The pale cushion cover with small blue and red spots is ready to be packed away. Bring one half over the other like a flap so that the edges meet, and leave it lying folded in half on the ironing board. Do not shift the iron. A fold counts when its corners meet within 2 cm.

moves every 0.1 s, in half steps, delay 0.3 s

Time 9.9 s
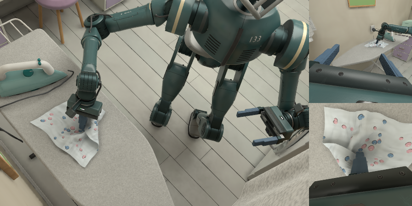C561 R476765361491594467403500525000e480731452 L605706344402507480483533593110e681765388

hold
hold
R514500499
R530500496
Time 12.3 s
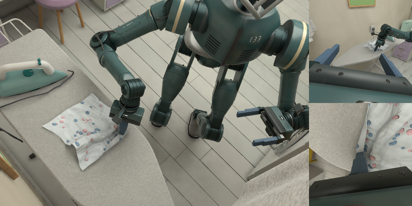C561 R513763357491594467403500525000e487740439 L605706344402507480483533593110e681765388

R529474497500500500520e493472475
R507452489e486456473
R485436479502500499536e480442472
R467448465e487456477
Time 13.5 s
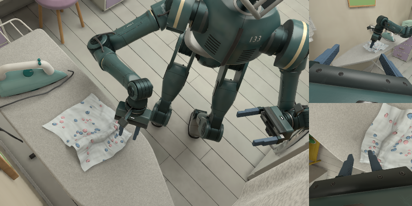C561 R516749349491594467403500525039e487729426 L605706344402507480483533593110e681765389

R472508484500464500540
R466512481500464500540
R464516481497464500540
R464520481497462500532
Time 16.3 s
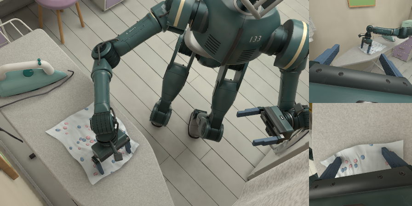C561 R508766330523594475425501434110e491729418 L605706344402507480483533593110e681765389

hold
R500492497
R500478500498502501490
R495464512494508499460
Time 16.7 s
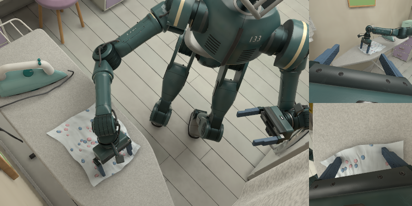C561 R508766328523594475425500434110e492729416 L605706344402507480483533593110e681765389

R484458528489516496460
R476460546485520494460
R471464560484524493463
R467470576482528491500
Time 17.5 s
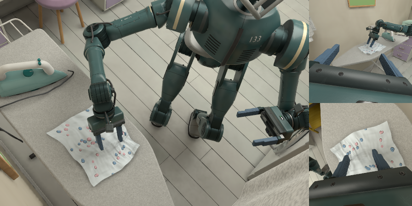C561 R502753342520588457413496451062e482727437 L605706344402507480483533593110e681765389

R476498569485520494500
R478500565486520493500e518332573
R472504570484524493500e535346559
R467508576482526494500e543380553
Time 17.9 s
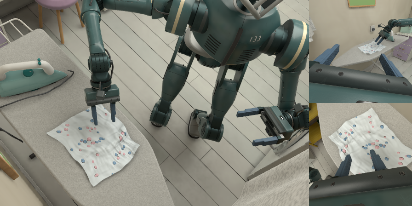C561 R495751361514579441404495471052e475709468 L605706344402507480483533593110e681765389

R470512571482524494500e537430545
R477516557485520494500e523488551
R486524540491514495500e511532551
R492526525492512496500e504552543
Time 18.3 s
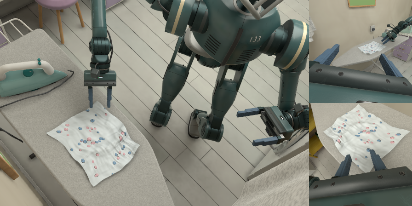C561 R489752378504570429400497491052e482677481 L605706344402507480483533593110e681765388

R496520511e501538523
R500508503e499514506
hold
hold
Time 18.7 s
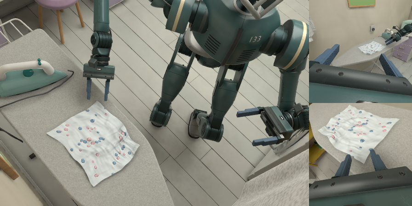C561 R486756386499564423400500501052e485680492 L605706344402507480483533593110e681765388

R501514494500496500500
R501526489500492500500
R500534487500490500500
R500534490500490500500
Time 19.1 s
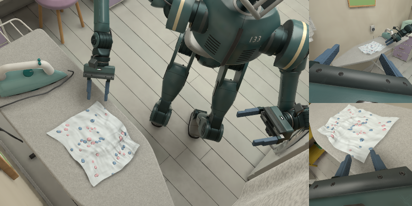C561 R486757386499564423400500501052e485682493 L605706344402507480483533593110e681765388

R501526494500492500500
R499518498
R500510500500498500500
R498510501
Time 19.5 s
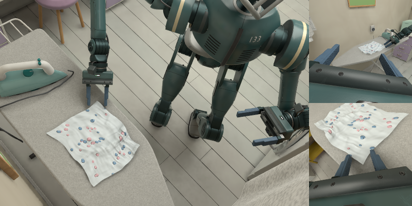C561 R486764384505564424400500494052e482684487 L605706344402508480483533593110e681765388

hold
hold
R498506501503500500492
R499504498503500500477
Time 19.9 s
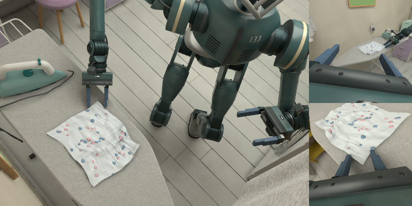C561 R486764383506563423400500492052e482685486 L605706344402507480483533593110e681765388

hold
R499504498503502500490
R499504498503502500490
R500504497503500500490
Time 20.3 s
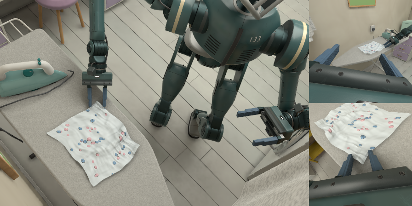C561 R486764383506564423400500492037e481684486 L605706344402507480483533593110e681765388

R499504498500500500490
R500504500500500500490
R500504500502500499490
R500504500503500500494
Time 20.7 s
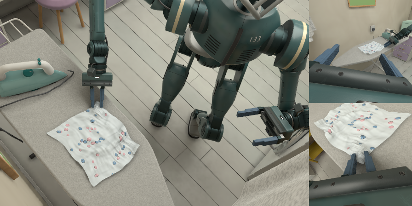C561 R486764382506564423400500492020e481684485 L605706344402507480483533593110e681765388

R498504501501500502495
hold
hold
R499498496510494512500
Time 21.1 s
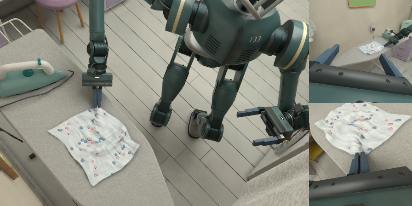C561 R486764382506564423400500492003e481684485 L605706344402507480483533593110e681765388

R497494490519486523500e496474473
R497488484520482528500
R498484481520480528500
R499482477520480528500
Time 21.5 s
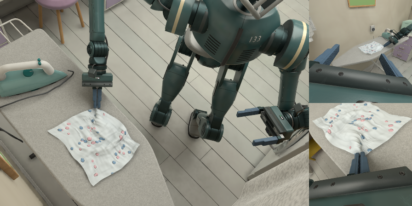C561 R486764382505568426401494488003e481683484 L605706344402508480483533593110e681765388

R498482476520480528500
R498482473518480529500
R500484472518482529500
R500486469520482528500
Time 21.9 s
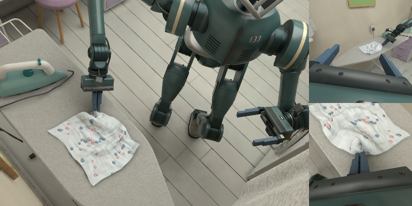C561 R486761377500579438407477472003e479682478 L605706344402507480483533593110e681765389

R499490467520482528500
R501494466520482528500
R504496463520482528500
R508498462520482528500
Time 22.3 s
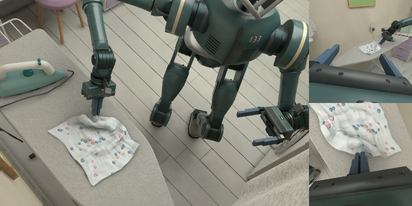C561 R486757371491586449418465455003e476698473 L605706344402507480483533593110e681765389

R510502461520482530500
R510504461520482530500
R511504460520482528500
R511502460520480528500
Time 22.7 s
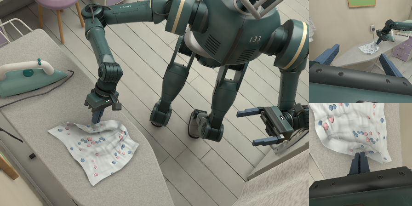C561 R487757363479589460434457438003e477723457 L605706344402508480483533593110e681765388

R511502460520480528500
R513502459518482529500
R513502456518482529500e518482434
R516502456520480528500e513464437
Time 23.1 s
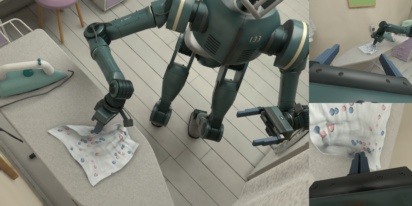C561 R489757354465589470453456423003e482729440 L605706344402508480483533593110e681765388

R517500458519480526500e516462440
R521502459519482526500e520464442
R526504463519482526500e524464441
R534504469518480529500e527464444
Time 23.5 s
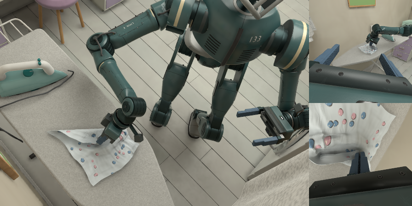C561 R492758344451584477475461411003e486726425 L605706344402508480483533593110e681765389

R541504477518480529500e529464448
R545506489520482528500e530464452
R547508500519482526500e530466457
R547508513519480526500e526466466
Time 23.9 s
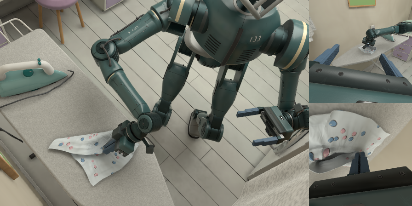C561 R498758337437575480495471404003e491718412 L605706344402508480483533593110e681765389

R545508523520480528500e527466467
R537508532520482528500e527464470
R529508536517484524500e522464477
R517504524513490515500
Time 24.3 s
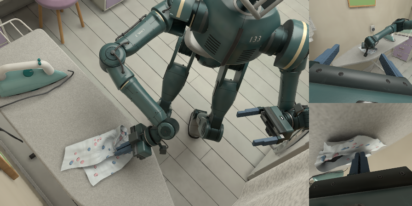C561 R508760338425564481514486402003e497711403 L605706344402507480483533593110e681765388

R506502511
hold
hold
hold
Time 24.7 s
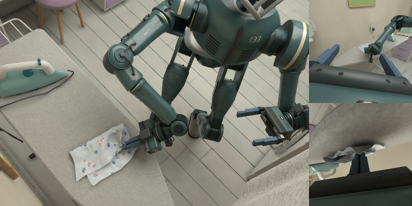C561 R514761343418554479525500403003e502704397 L605706344402507480483533593110e681765388

R510502500
R520506499e514492489
R528508500e522484482
R530508502e525480480
R525506503e520486486
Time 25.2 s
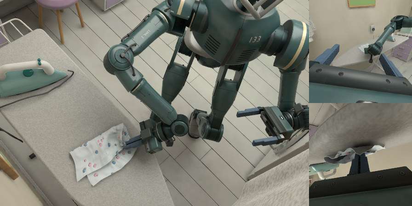C561 R515761343419554480524500403003e503704397 L605706344402508480483533593110e681765388

R517504502e514488489
R508502501
hold
hold
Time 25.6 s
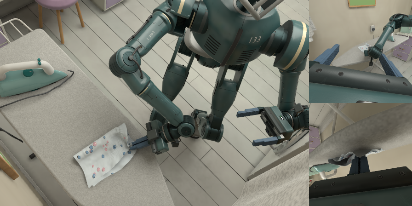C561 R520763344419554479525500403003e508701393 L605706344402507480483533593110e681765388

hold
R506500501
R510500500500500500537e509492495
R510500500e512484493
Re511482494
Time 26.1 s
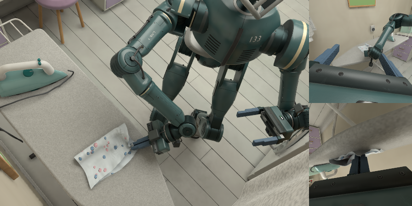C561 R521763344419554480524500403003e509700392 L605706344402507480483533593110e681765389

R504500502
R507500502e509488495
R513498503
R518492503499500498530
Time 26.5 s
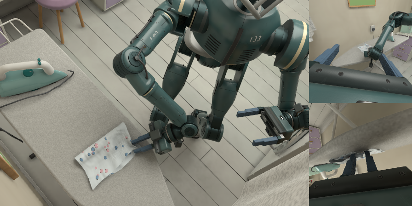C561 R523763344419554479524500403030e511698391 L605706344402508480483533593110e681765389

R521488506499498493500e504480499
R521480506500498487500e497464505
R519470508499496477500e478462518
R516460507497496468500e457462533
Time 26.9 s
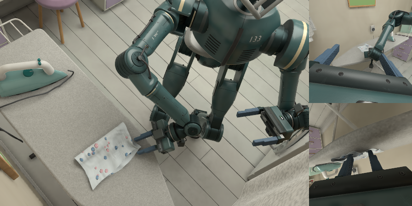C561 R526762344419555479525499403045e513696390 L605706344402507480483533593110e681765389

R509452508496496464500
R508446506496494464500
R505446506496494464500
R499448506498494463500
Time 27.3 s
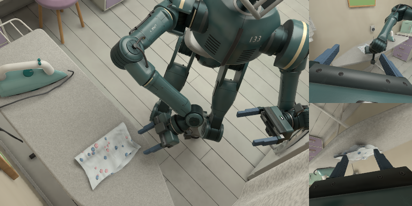C561 R530754346432569476527493404070e509689394 L605706344402507480483533593110e681765389

R497452505498494463500
R498454504498496463500
R498462504496496464500
R497470503496494467500e464518545
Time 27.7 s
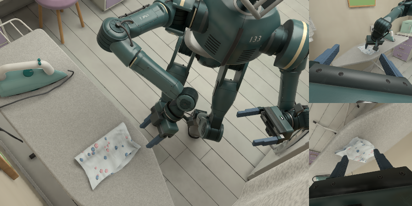C561 R530743347454584472528483405070e497683405 L605706344402507480483533593110e681765389

R497484500498496478500e477514529
R499496498e495506507
hold
hold
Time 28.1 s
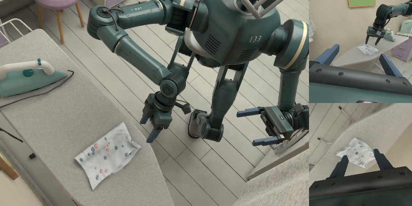C561 R530735348478592468526474407070e488684416 L605706344402507480483533593110e681765389

hold
hold
hold
hold
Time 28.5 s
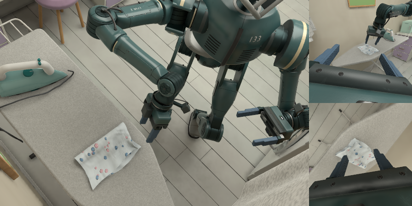C561 R530735348479592468525474407070e487685418 L605706344402507480483533593110e681765389

hold
hold
hold
hold
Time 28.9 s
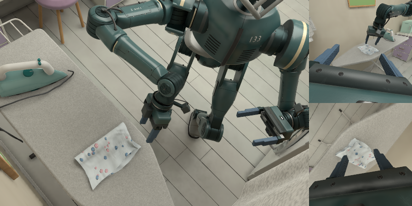C561 R530735348479592468525474407070e487685417 L605706344402507480483533593110e681765389

hold
hold
hold
hold
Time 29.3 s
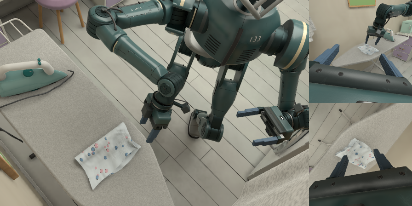C561 R530735348479592468525474407070e487685417 L605706344402507480483533593110e681765389

done
